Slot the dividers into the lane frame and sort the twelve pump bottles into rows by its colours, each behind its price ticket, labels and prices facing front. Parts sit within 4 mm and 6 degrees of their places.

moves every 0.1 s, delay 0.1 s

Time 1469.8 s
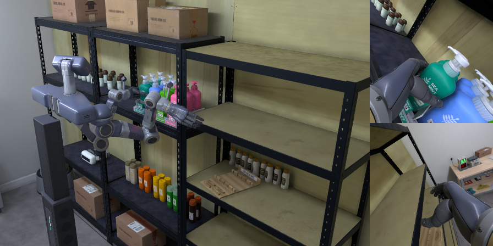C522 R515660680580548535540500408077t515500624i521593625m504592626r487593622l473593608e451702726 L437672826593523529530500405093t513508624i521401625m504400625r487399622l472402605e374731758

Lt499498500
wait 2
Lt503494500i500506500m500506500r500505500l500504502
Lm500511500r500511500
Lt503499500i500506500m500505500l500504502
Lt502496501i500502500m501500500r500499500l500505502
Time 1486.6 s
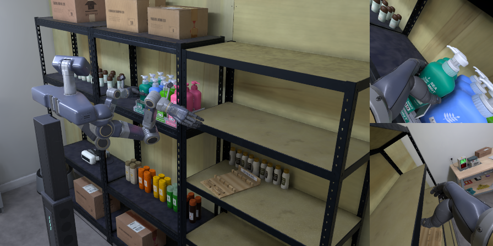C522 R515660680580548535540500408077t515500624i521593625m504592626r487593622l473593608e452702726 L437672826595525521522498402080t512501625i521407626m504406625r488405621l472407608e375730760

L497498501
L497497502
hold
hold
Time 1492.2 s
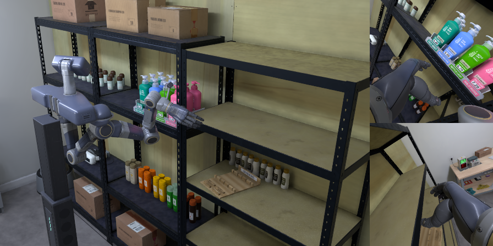C522 R515660680580548535540500408077t515500624i521593625m504592626r487593622l473593608e451702726 L421705753594525521523498403096t510504624i522390622m504387625r487387619l470393600e338748750

hold
hold
hold
hold
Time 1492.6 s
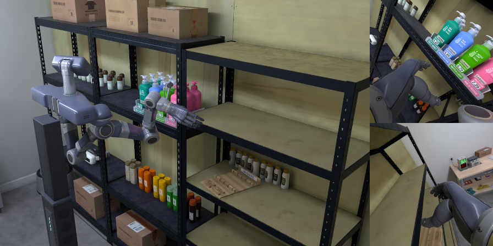C522 R515660680580548535540500408077t515500624i521593625m504592626r487593622l473593608e451702726 L421705753594525521522498403096t510504624i522390622m504387625r487387619l470393600e338748750

hold
hold
hold
hold
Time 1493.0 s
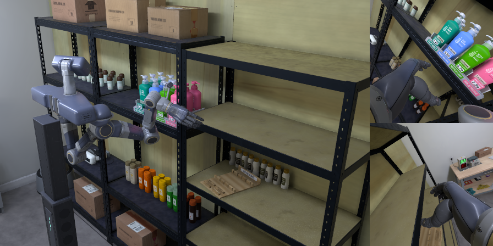C522 R515660680580548535540500408077t515500624i521593625m504592626r487593622l473593608e451702726 L421705753594525521522498403096t510504624i522390622m504387625r487387619l470393600e338748750

done
